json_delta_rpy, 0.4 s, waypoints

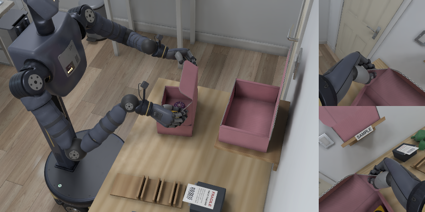R 640 -52 195, 60 69 -41, 76 -65 1, 0, tips 15 41 124, 19 53 125, 3 54 125, -12 55 122, -28 57 109. L 601 217 192, 77 -49 -41, -54 -84 -1, 0, tips 15 -38 123, 22 -50 124, 4 -52 125, -12 -53 122, -28 -55 109. Base. Camera 931 -977 1313, -26 62 -74, 94 33 -6

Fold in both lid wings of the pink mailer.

{"right": {"position": {"x": -17.2, "y": 14.2, "z": -3.0}, "rotation": {"roll": 0.2, "pitch": 0.4, "yaw": -16.4}, "thumb": {"thumb_x": 3.3, "thumb_y": 21.7, "thumb_z": -9.5}, "index": {"index_x": 0.6, "index_y": -12.7, "index_z": -5.3}, "middle": {"middle_x": 0.7, "middle_y": -6.0, "middle_z": -2.9}, "ring": {"ring_x": -0.2, "ring_y": -2.6, "ring_z": -1.5}, "little": {"little_x": 0.4, "little_y": -0.8, "little_z": -0.2}}, "left": {"position": {"x": 0.0, "y": -21.2, "z": -1.3}, "rotation": {"roll": -0.4, "pitch": 0.2, "yaw": 10.6}, "thumb": {"thumb_x": 1.7, "thumb_y": -20.5, "thumb_z": -8.2}, "index": {"index_x": -1.7, "index_y": 10.1, "index_z": -4.5}, "middle": {"middle_x": 0.8, "middle_y": 4.4, "middle_z": -2.7}, "ring": {"ring_x": 0.7, "ring_y": 4.4, "ring_z": -1.7}, "little": {"little_x": 0.4, "little_y": 1.5, "little_z": -0.1}}}
